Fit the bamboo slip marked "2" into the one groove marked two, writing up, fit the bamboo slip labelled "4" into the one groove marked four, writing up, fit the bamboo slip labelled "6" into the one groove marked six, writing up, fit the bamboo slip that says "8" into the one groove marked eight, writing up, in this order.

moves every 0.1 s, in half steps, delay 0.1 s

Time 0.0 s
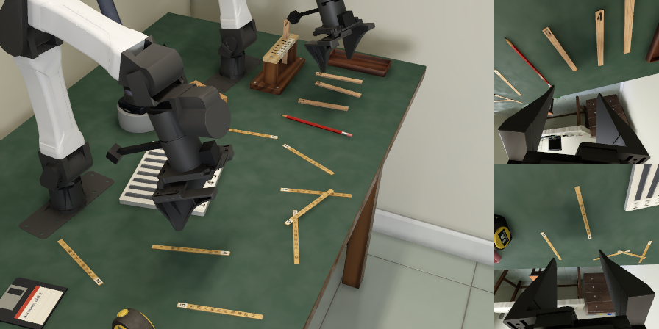C537 R480675447537592488524503597075 L556677579537589474581483556075

hold
R481506501502508506500
R450514504504520516460
R420522506507530523460
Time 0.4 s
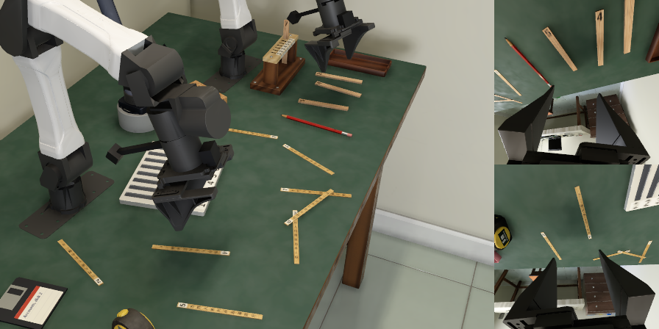C537 R480675447537592488524503597075 L556677579537589474581483556075

R391530505512540529460
R379536501514546533479
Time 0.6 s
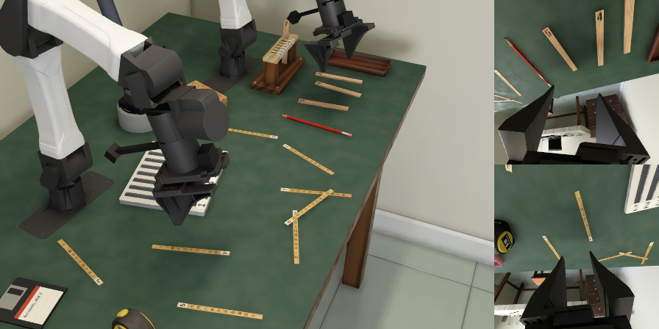C537 R478675447535593488526503596045 L556677579537589474581483556075

R386538492516548532500
R393538489515546531500
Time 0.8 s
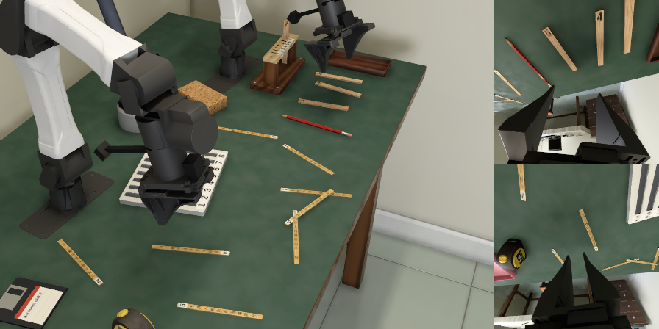C537 R469679447526596488537501593024 L556677579537589474581483556075

R393534489513544527500
R388536493513542525500
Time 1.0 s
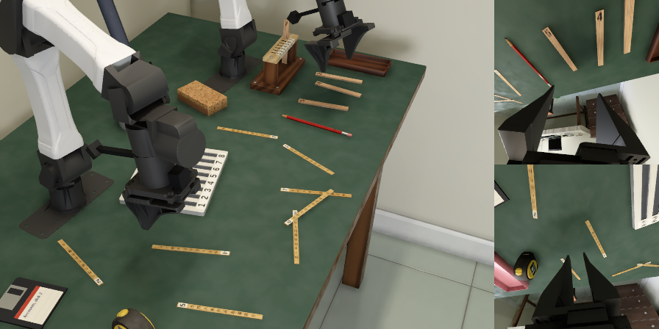C537 R464680446521597489544501590024 L556677579537589474581483556075

R381542496515538524500
R379550497514536522500
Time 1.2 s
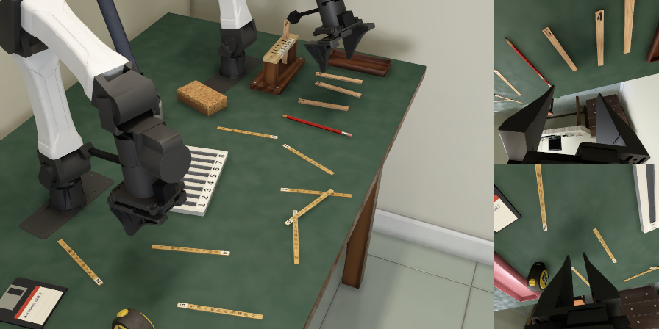C537 R458682444515598490553501585024 L556677579537589474581483556075

R382560493513536521500
R393564493511534517500
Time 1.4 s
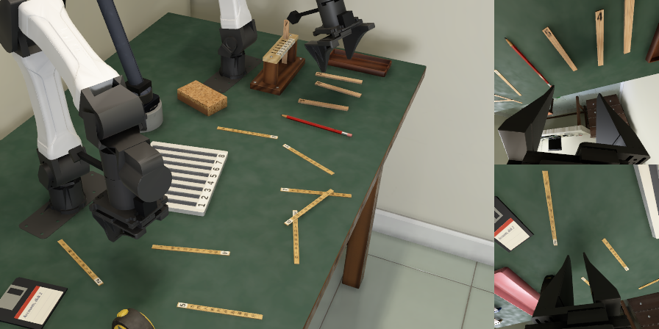C537 R450686444509599493561500579024 L556677579537589474581483556075

R409566495507530512500
R434562497504522509500
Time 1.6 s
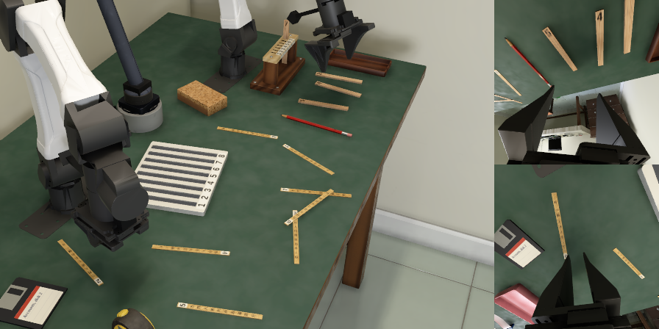C537 R440691444503600497570500571024 L556677579537589474581483556075

R457556501503512507500
R475542502504506505500
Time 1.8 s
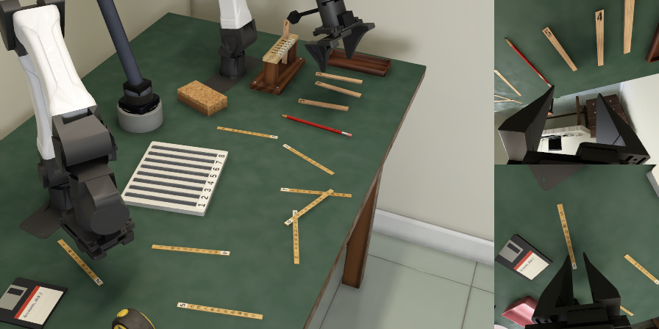C537 R435695445501600499575500566024 L556677579537589474581483556075

R486530502504502505500
R489518500
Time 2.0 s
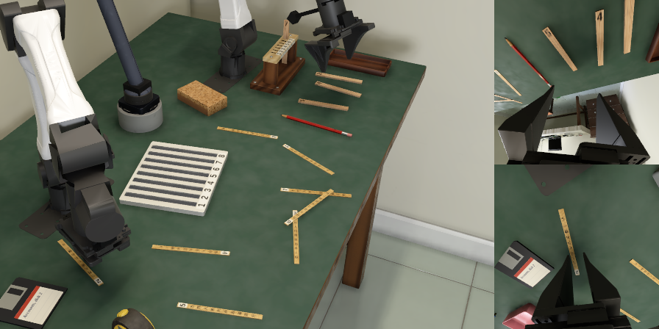C537 R433698445500600500576500565024 L556677579537589474581483556075

hold
hold
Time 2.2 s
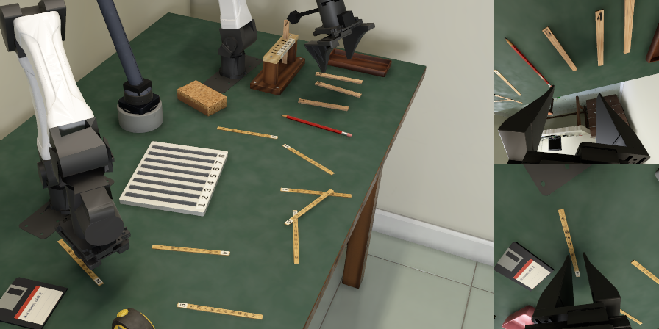C537 R433698445500600501576500565024 L556677579537589474581483556075

R495510498501498502500
R505518481493498494500
R518526460486496487500
R519532453483498485500
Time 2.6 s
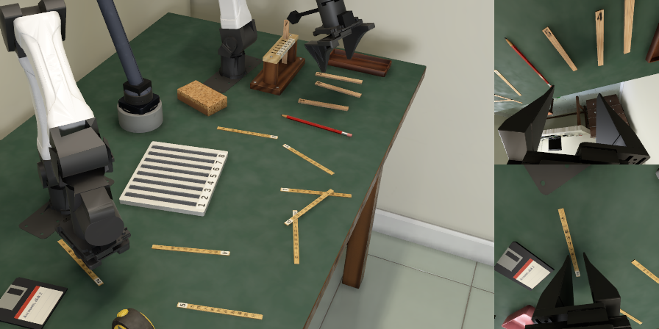C537 R433698445500600500576500565024 L556677579537589474581483556075

R518534455483498485500
R511532469489498489500
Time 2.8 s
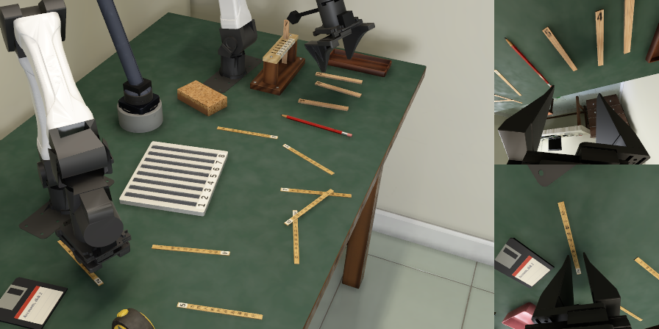C537 R434700442503600497576500565024 L556677579537589474581483556075

R505530487497498493500
R500528500503498497500
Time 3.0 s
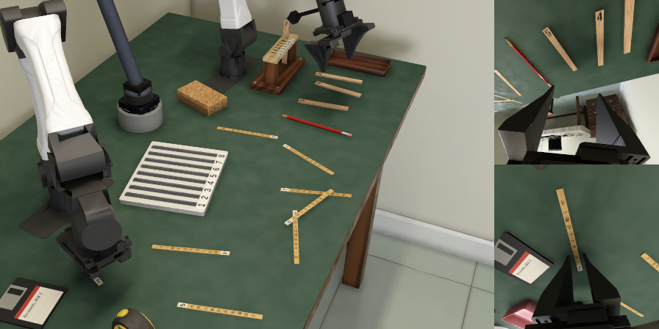C537 R435701439505600492576501565024 L556677579537589474581483556075

R497528508506498500500
R496524510
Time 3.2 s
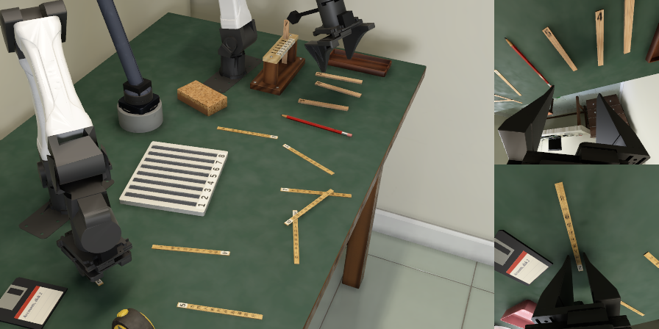C537 R436702439506599491576501565024 L556677579537589474581483556075

hold
R496520510506498500484
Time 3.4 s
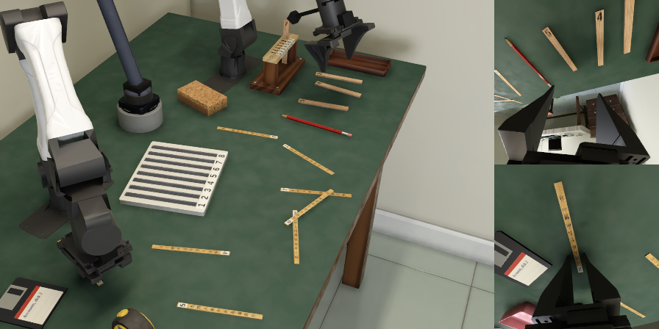C537 R436703439506600492576501565024 L556677579537589474581483556075

hold
hold
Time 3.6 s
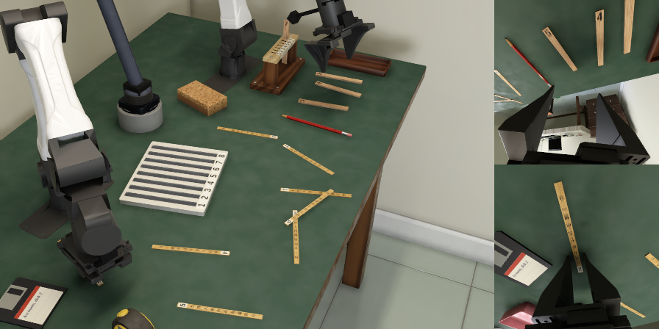C537 R436703439506600492576501565017 L556677579537589474581483556075

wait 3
R506476519507502501500
R519438529509502501500
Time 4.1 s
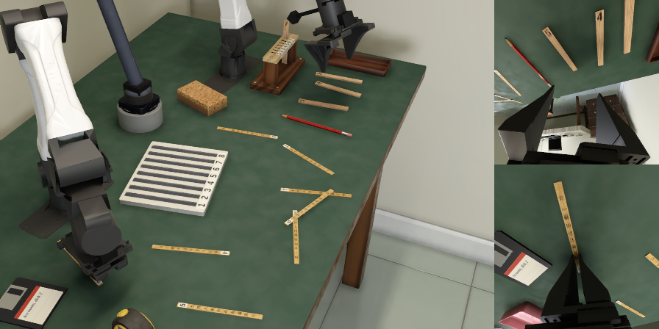C537 R436703439506599492576501565008 L556677579537589474581483556075

R553416538504496500500
R593406541497488497500
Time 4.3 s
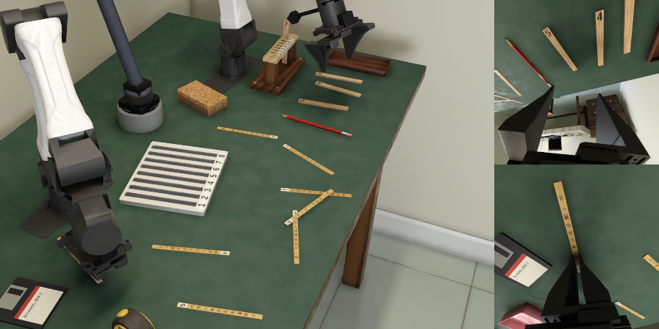C537 R436702440505600495576500565008 L556677579537589474581483556075

R629428550491480493500
R641462567492478492500
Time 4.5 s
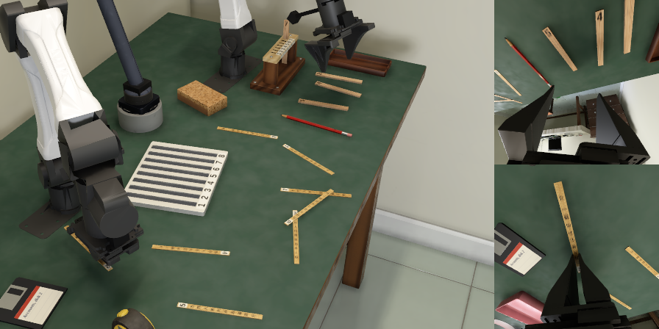C537 R444695442507599493572500569008 L556677579537589474581483556075

R632488592498478494500
R618498611501478497500
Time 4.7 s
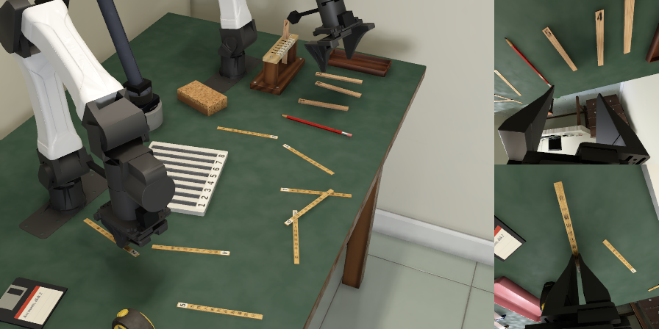C537 R454692447511599492565499576008 L556677579537589474581483556075

R605500625501478497500
R594498636499476498500
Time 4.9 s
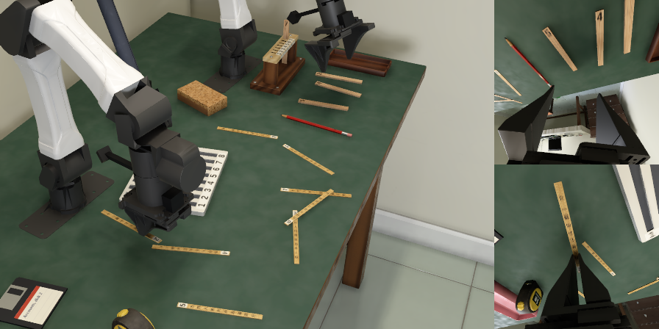C537 R462692456512599494558498581008 L556677579537589474581483556075

R583494645498472494500
R569498649498468494500
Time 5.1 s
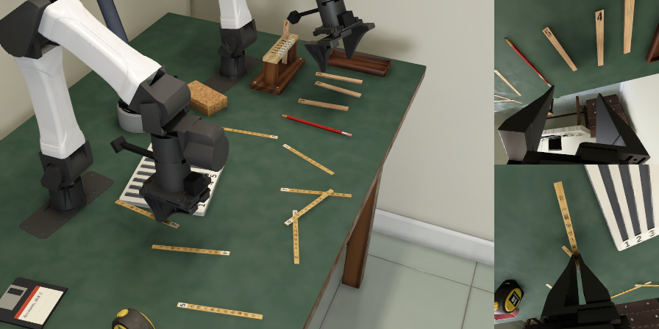C537 R469692466512599496550497586008 L556677579537589474581483556075

R543514644498464496500
R519534633500462500500
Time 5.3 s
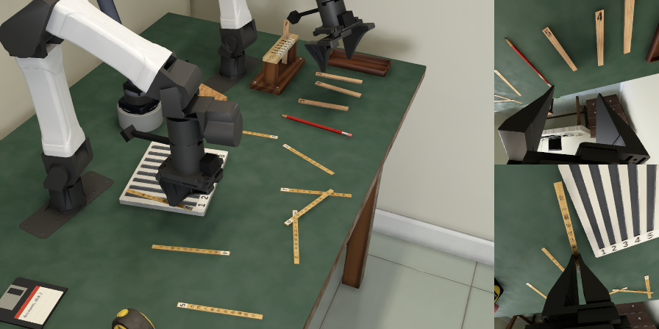C537 R472692475513599497543497590008 L556677579537589474581483556075

R502546597499470503500
R490552558498480505500
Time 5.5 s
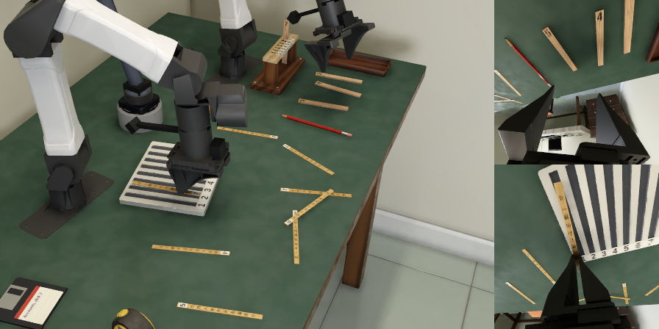C537 R475693488514599500529496595008 L556677579537589474581483556075

R482544525497490508500
R485530506496498506500
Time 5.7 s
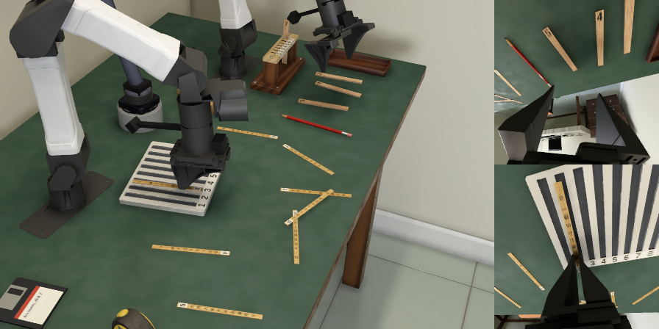C537 R474697493513599501523496597008 L556677579537589474581483556075

R493518499495500504500
hold
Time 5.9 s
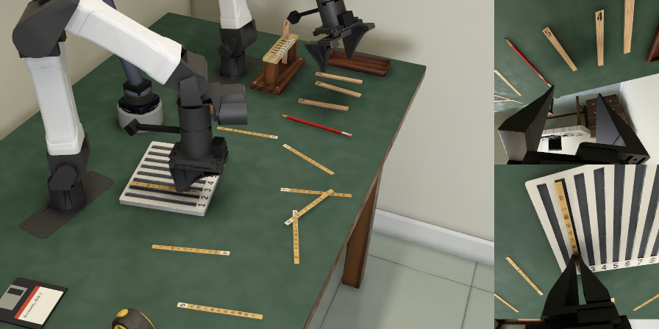C537 R473698493511599501523497597008 L556677579537589474581483556075

hold
R500512506502500504500
R505514511506498504500
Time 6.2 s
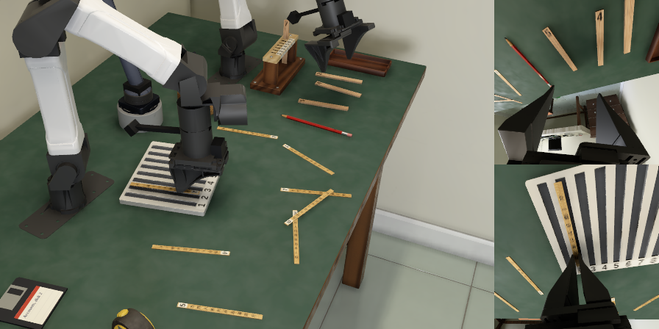C537 R473698493511599500523497597008 L556677579537589474581483556075

R504516514507498506500
R504516514507498506500
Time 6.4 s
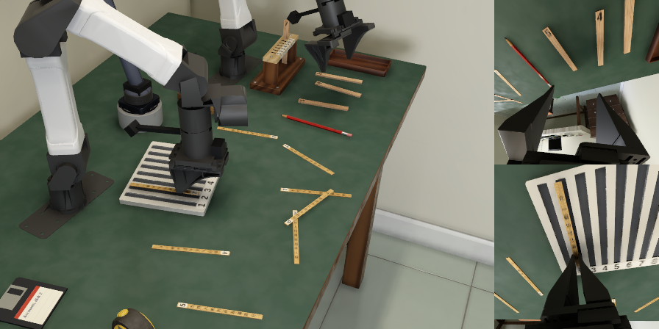C537 R473699493510599501523497597008 L556677579537589474581483556075

hold
R506508510
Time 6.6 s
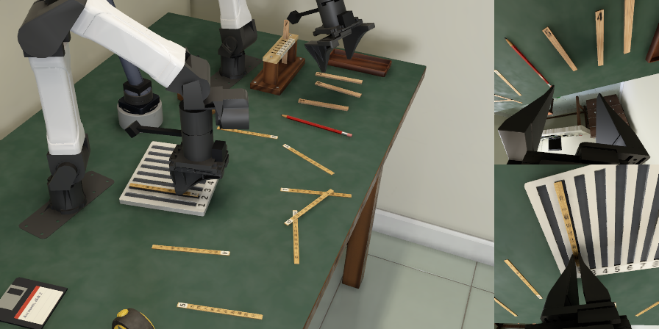C537 R473700494508600502522496597008 L556677579537589474581483556075

hold
hold
hold
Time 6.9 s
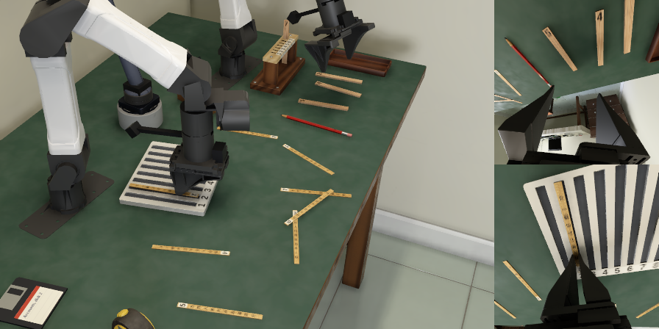C537 R472700494508600502522496597008 L556677579537589474581483556075

R506504508503500501505
hold
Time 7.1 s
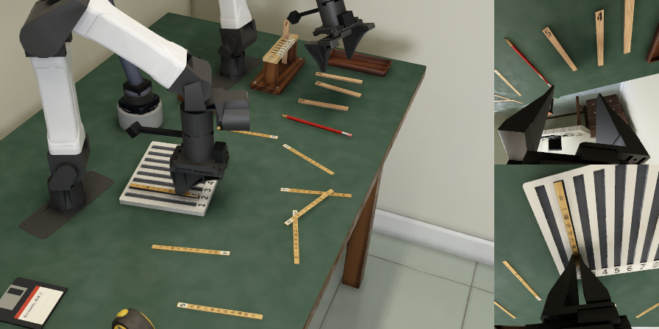C537 R473700494508600502522496597008 L556677579537589474581483556075

hold
hold
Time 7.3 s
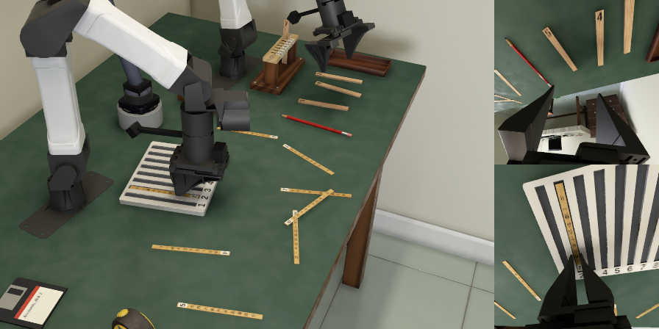C537 R473700494508600502522496597013 L556677579537589474581483556075

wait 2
R504472490497492499500
R508444468492484497511
